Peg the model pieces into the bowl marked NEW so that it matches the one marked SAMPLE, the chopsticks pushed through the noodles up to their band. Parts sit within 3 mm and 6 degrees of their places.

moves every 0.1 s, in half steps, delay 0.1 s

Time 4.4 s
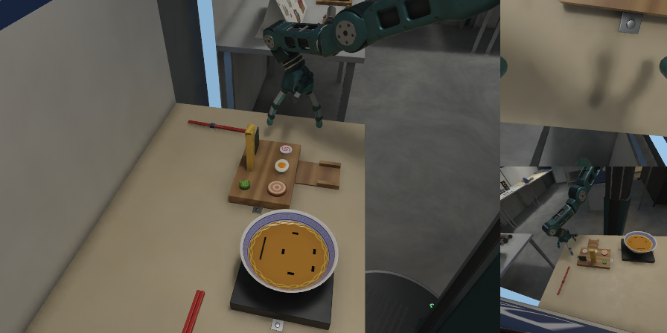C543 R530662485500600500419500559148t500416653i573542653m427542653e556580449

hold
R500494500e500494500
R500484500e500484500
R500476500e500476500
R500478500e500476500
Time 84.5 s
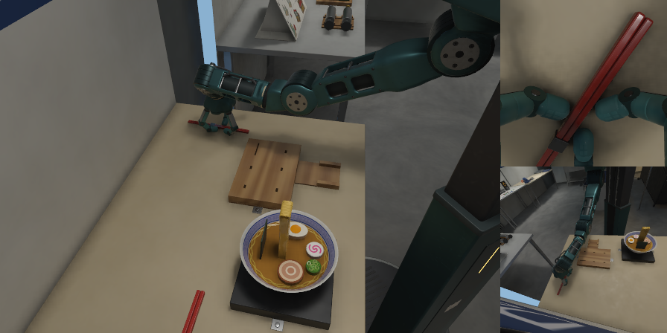C543 R472681490500600501472500404022t500479634i516509634m484509634e528619447

Rt500505498i493496497m507496497
Rt500505499
Rt500506499i495497498
hold
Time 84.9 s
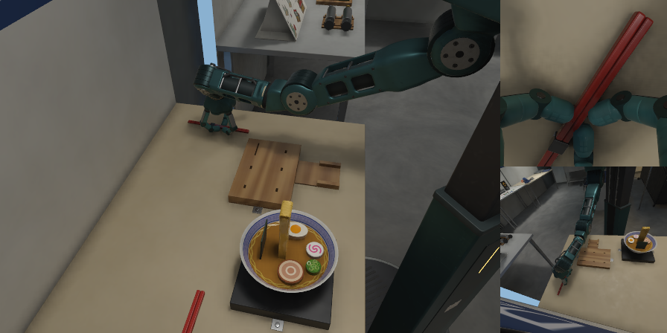C543 R472681490500600501472501404014t500482634i512507633m488507633e528619447

hold
R500504500
R500498500
R500488500e500484500
R500474500e500468500
R500462500e500458500
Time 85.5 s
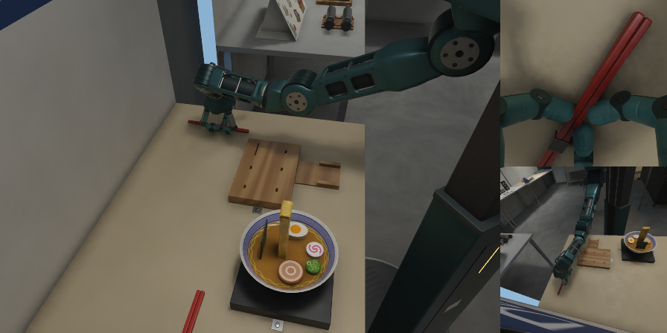C543 R472679490500600500472500404014t500482635i512507634m488507633e528616447

R502454498e500458500
R502444500e500456500
R500444500e500456500
R500452500t500507496i495496496m504497497e498454500
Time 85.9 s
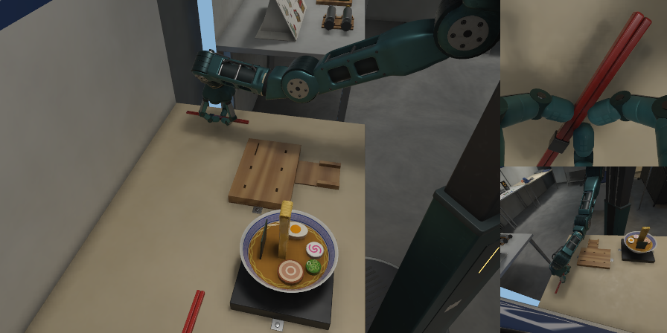C543 R472668490500600500472500404014t500482635i512507634m488507633e528606447

R500456500i496496496m504497497e498454500
R500456500i496496496m504496497e498454500
R500456500i496496496m504496497e500456500
R500458500i496496496m504496497e500456500
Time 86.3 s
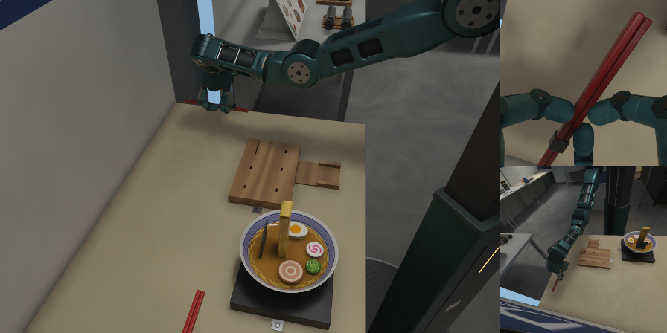C543 R472658490500600500472500404014t500482634i512507634m488507633e528596447

R500458500i496496496m504496497e500456500
R500458500i496496496m503496497e500456500
R502456500i496496497m503496497e500456500
R502454500i496496497m503496497e500456500
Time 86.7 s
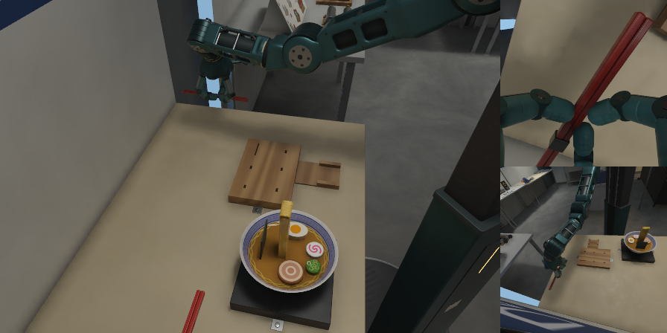C543 R472649490500600500472500404013t500482634i511507633m488507634e528587447

R500454500i496495497m503496497e500456500
R500458500i496495496m503496497e498456500
R500458500i496495496m503496497e498456500
R500460500i496495496m503496497e500456500
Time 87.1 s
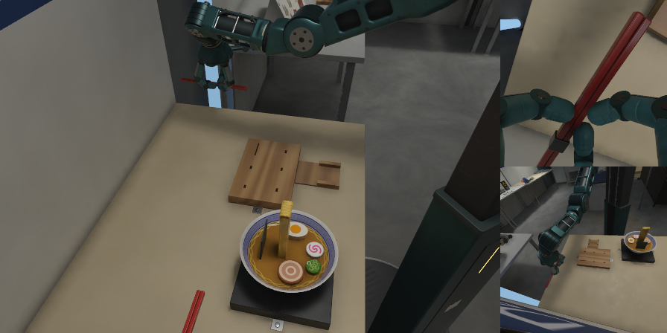C543 R472639490500600500472500404013t500482634i511507634m488507634e528577447

R500468500i496495496m503496497e498454500
R500478500i496495496m503496497e498466500
Ri496495496m503496497
Ri496495496m503495497
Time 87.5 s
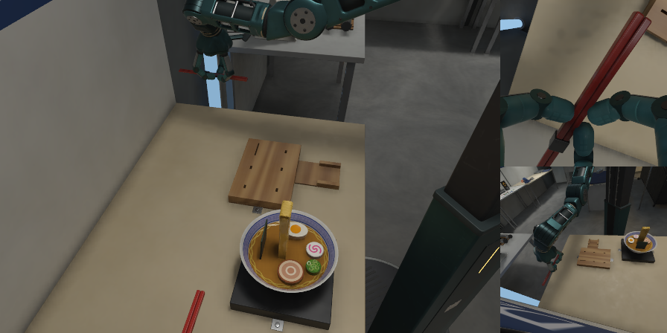C543 R472633490500600500472500404013t500482634i511507634m488507634e528570447

R500498500i496495496m503495497
Ri496495496m503495497
Ri496495496m503495497
Ri496495496m503495497
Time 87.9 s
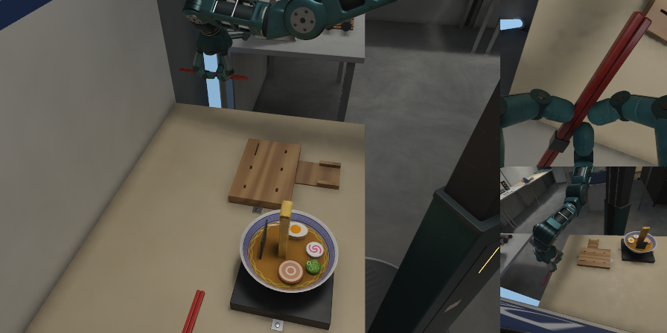C543 R472633490500600500472500404013t500482634i511507634m488507634e528571447

R505488495500498500500i497495496m503495497
R508476489500494500500i497495496m503495497
R514476476500488498500i497495496m503495497
R522480463498480498500i497495496m502495497
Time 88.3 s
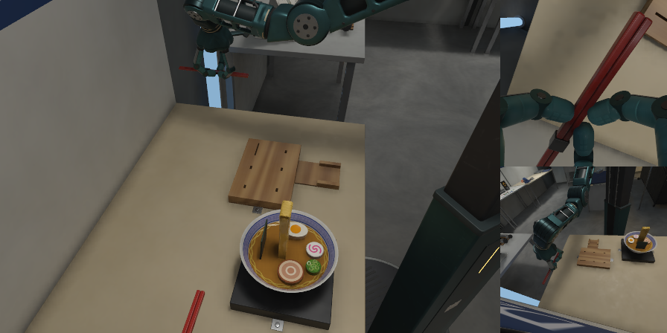C543 R474629487500600501477501403013t500482634i511507634m488507634e531576445

R532486450498472498500i497495496m502495497
R538490439498468498500i497495496m502495497
R542494434498464498500i497495496m502495497
R542496434498462500500i497494496m502495497
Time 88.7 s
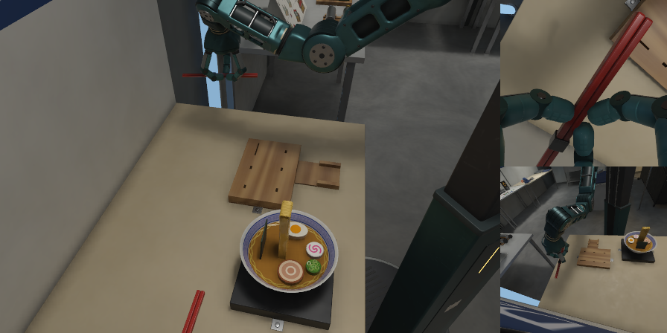C543 R481627474501600500501500400013t500482634i511507634m488507634e540589437

R542498434498464498500i497494496m502495497
R541498431498464498500i497494496m502495497
R541498431498464498500i497494496m502495497
R541498431496464497500i497494497m502495498
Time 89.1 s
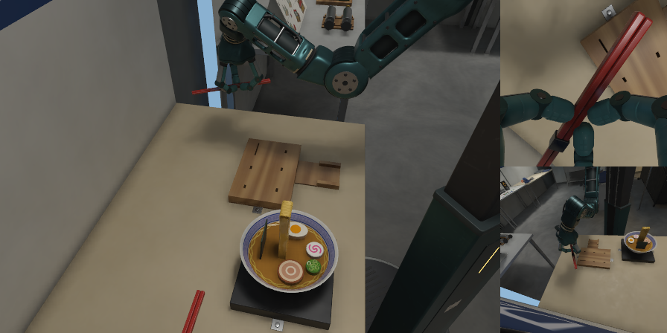C543 R490626459502600500528499404013t500482634i511507634m488507634e551599429

R541500431496462497500i497494497m502495498
R541500431496462497500i497494496m502495497
R542500434498464498500i497494496m502495497
R542498434498464500500i497494496m502495497
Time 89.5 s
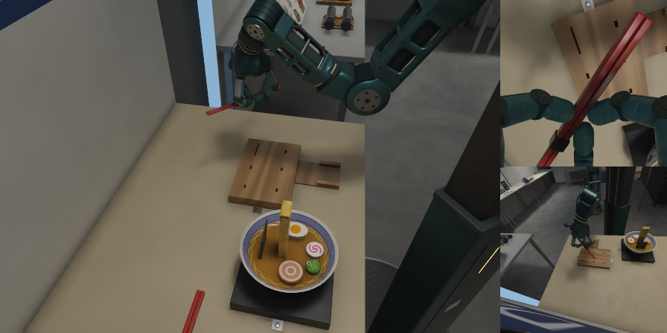C543 R500626444504600499554498416013t500482634i511507634m488507634e561605423

R541500431496464499500i497494496m502495497
R541500431496464497500i497494496m502495497
R541500431496464497500i497494496m502495497
R541498431496462497500i498494496m502495497
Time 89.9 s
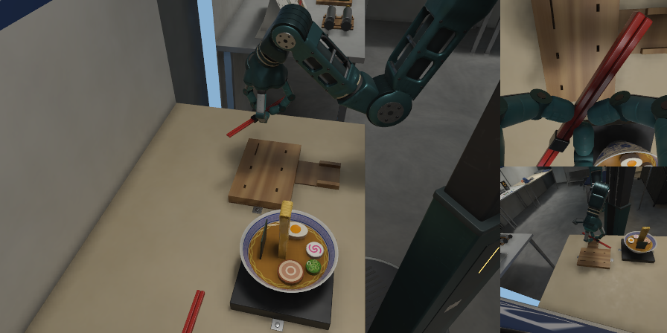C543 R509626429505600499575496434013t500482634i511507634m488507634e571608418

R541498431498462498500i498494496m502495497
R541500429498464498500i498494496m501495497
R541500427496464497500i498494497m501495498
R539500427496464497500i498494497m501495498
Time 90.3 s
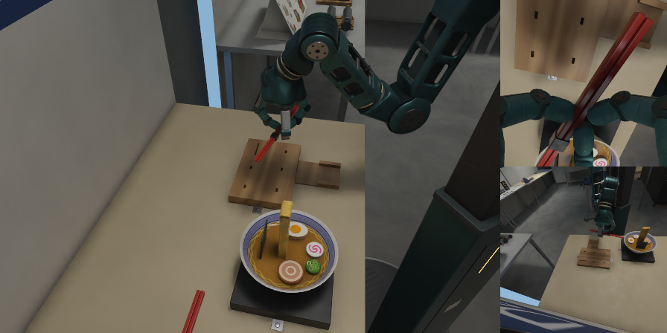C543 R518626413506600500591494458013t500482634i511507634m488507634e579610415

R531500428496470497500i498494497m501495498
R523500431496474497500i498494497m501495498
R511498441498484500500i498494497m501495498
R499498451498494500500i498494497m501495498
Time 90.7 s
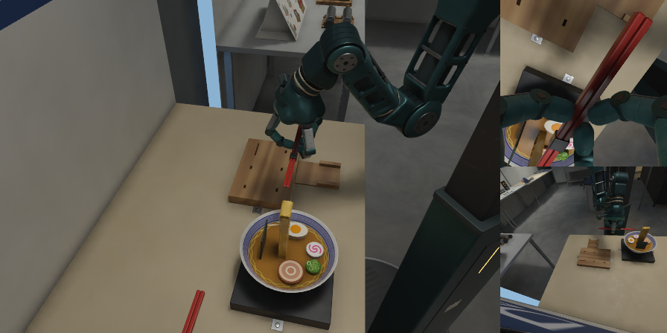C543 R523626398507600500597493476013t500482634i511507634m488507634e582611413

R495500467i498494497m501495498
R494500483i498494497m501495498
R497500493i498494497m501494498
Ri498494497m501494498
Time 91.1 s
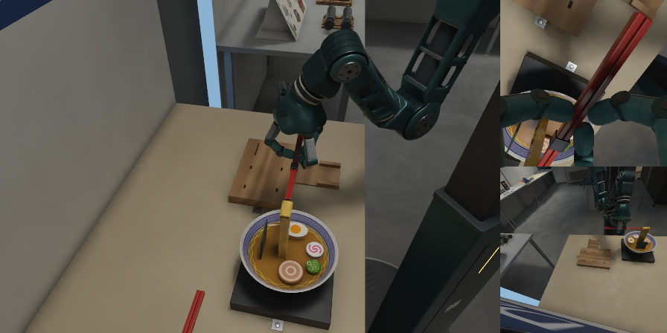C543 R522626393507600499597493477013t500482634i511507634m488507634e580610411

Ri498494497m501494498
Ri498494497m501494498
Ri498494497m501494498
R500498498498498500500i498494497m501494498
R501498494496498499500i498494497m501494497
R499498492i498494497m501494497
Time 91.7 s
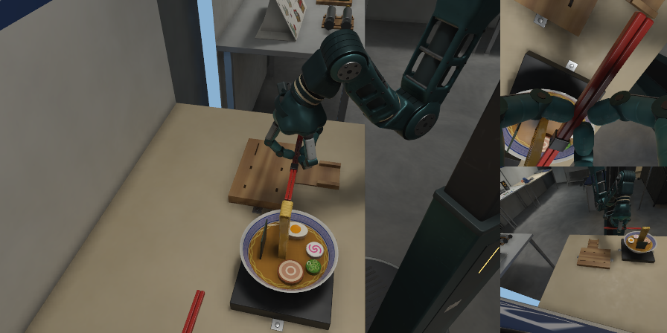C543 R522625393508600498597492478013t500482634i511507634m488507634e580610411

R499500492i498494497m501494497
R499502492i498494497m501494498
R499504494i499494497m501494498
R499504496i499494497m501494498
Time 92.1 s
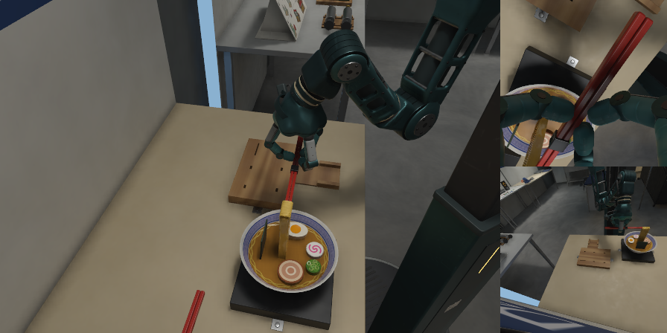C543 R522626391508600497597492478013t500482634i511507634m488507634e579610411

R499504496i499494497m501494497
R499502496i499494497m501494497
R499498494i499494497m500494497
R499498494i499494497m500494498
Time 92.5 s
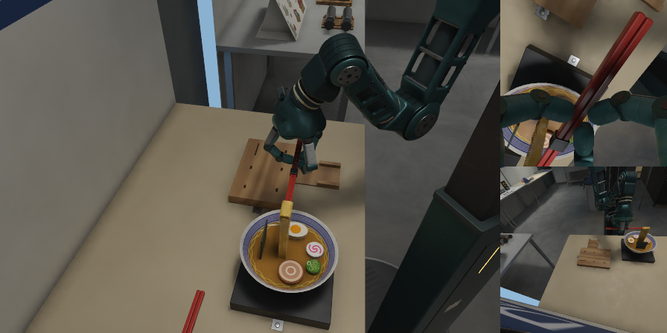C543 R521626390508600497597492478013t500482634i511507634m488507634e579610410

Ri499494497m501494498
Ri499494497m501494498
Ri499494497m501494497
R500500500i499494497m501494497
R499498492i499494497m501494497
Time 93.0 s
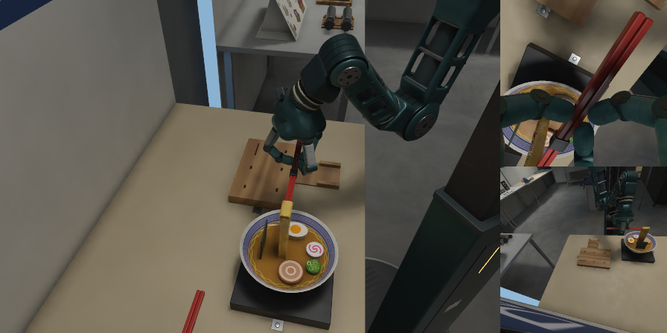C543 R521626390508600497597492478013t500482634i511507634m488507634e579610410

R496496483i499494497m501494497
R494498471i499494497m501494497
R492500460i499494498m501494498
R490500456i499494498m501494498
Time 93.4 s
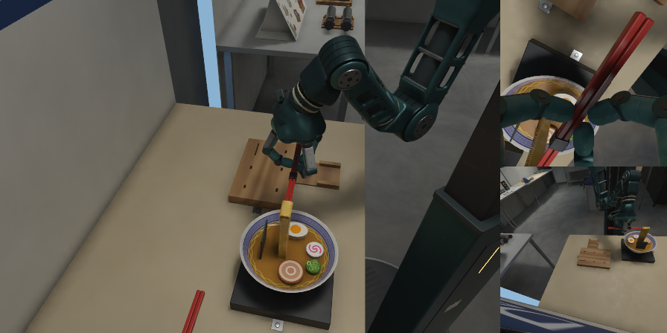C543 R520626385508600497597492478013t500482634i511507633m488507634e576609407

R490500460i499494497m501494497
R491498464i499494497m501494497
R493498469i499494497m501494497
R496498475i499494497m501494497
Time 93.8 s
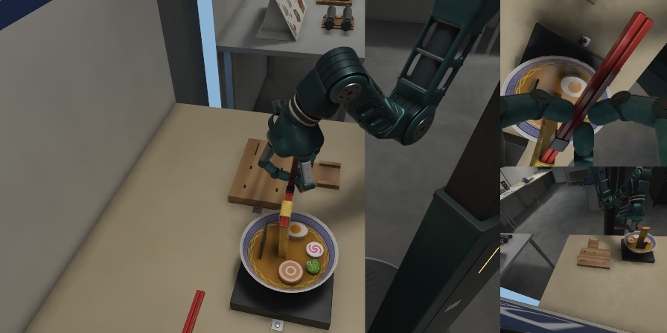C543 R518626376508600498597492478013t500482634i511507634m488507634e573607403

R497500481i499494497m501494497
R498500488i499494497m501494497
R497500491i499494497m501494497
R499500496i499494498m501494498
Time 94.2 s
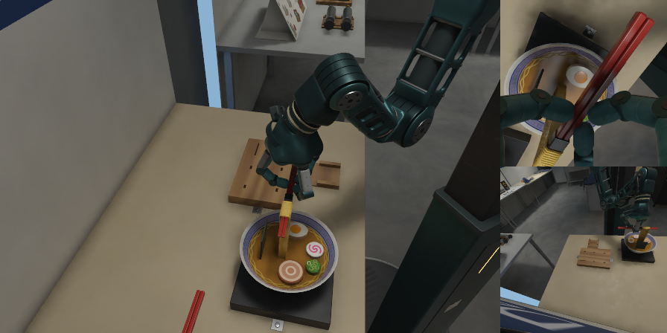C543 R517626373508600498597492478013t500482634i511507633m488507634e572607401

Ri499494498m501494498
Ri499494497m501494497
Ri499494497m501494497
Rt500506497i498496498m501496498
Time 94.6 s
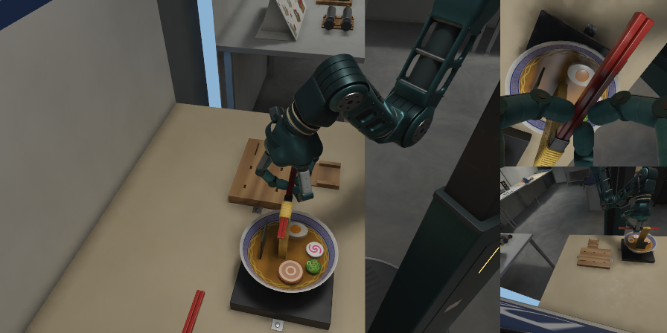C543 R517626372508600497597492478013t500482634i512507634m488507634e572607401

Rt500503499i499498499m500498499
Rt500499500i501500500m499500500
Rt500499500
Rt500498500i502501500m498501500
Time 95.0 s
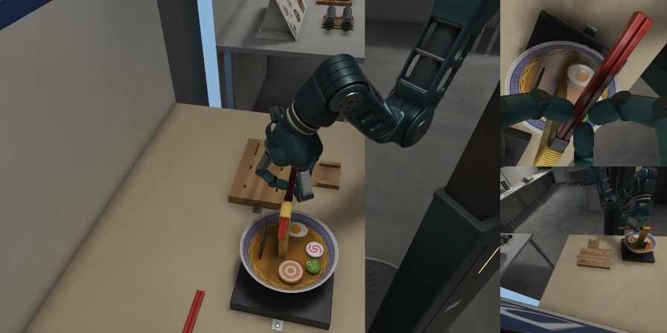C543 R517626372508600497597492478015t500481635i512507634m488507634e572607401

Rt500498499i502501500m498501500
Rt500496500i505503500m495503500
Rt500494500i508505501m492505501
Rt500496501i508504502m492504502
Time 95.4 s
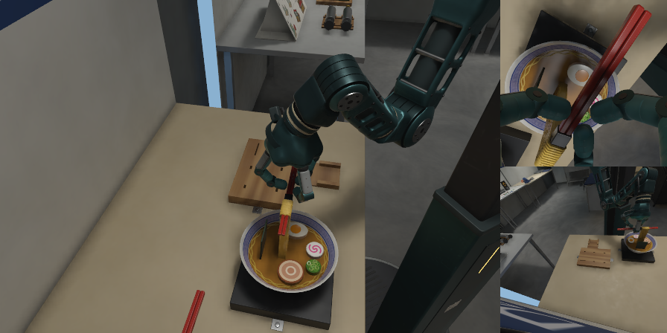C543 R517626372508600497597492478023t500477635i516509634m484509634e572607401

Rt500498501
hold
Rt500500501
Ri501501501
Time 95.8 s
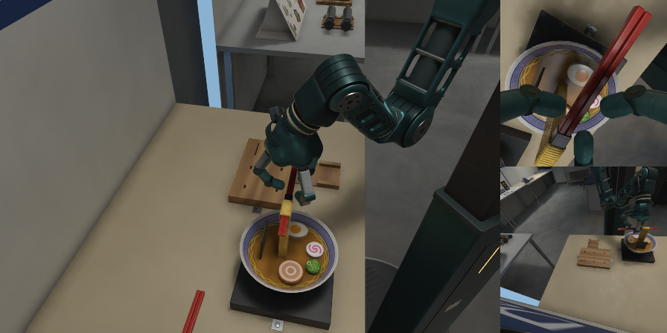C543 R517626372508600497597492478035t500474636i522513636m478513636e572607401

hold
hold
hold
R500490500t500496500i504502500m496502501
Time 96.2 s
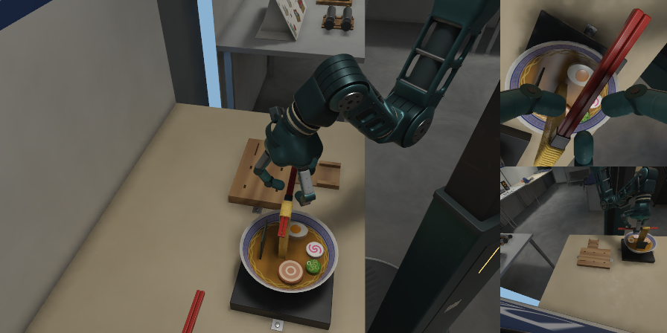C543 R517626372508600497597492478035t500474637i523513636m478513636e572607401

R500476502500500502500t500492503i509505505m491505505
R497464508499500506500t500488510i510506511m490506511
R496456516497500510500t500487514i510506513m491505512
R493450533496500516500i507504509m492504509
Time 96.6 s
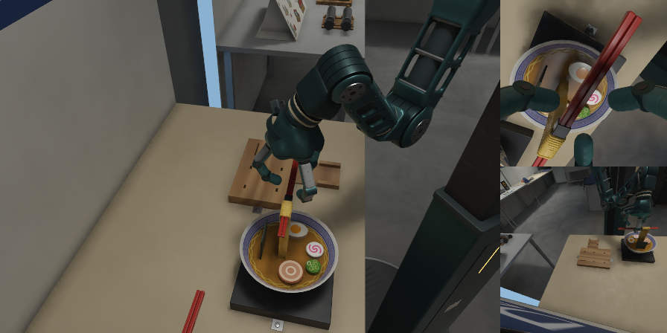C543 R517620373505600497597495478057t500463644i532519645m468518644e570606400

R493448549495500521500
R494454552495500521500t500498501
R495462544496500516500t500499500
R497472532496502512500
